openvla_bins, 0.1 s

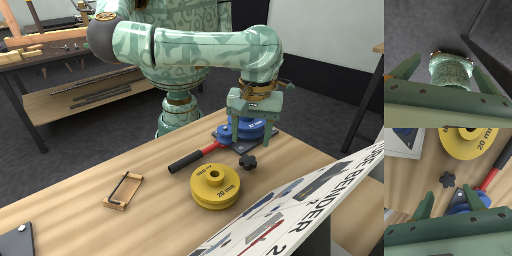R 141 25 531, 7 82 57, -94 -14 31, 62. L 300 -64 924, 6 81 58, -68 45 -57, 110. Base. Camera 1252, -6 -82 -58

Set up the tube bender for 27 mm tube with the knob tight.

128 129 129 128 128 128 143 128 128 128 128 128 128 255 128 128 128
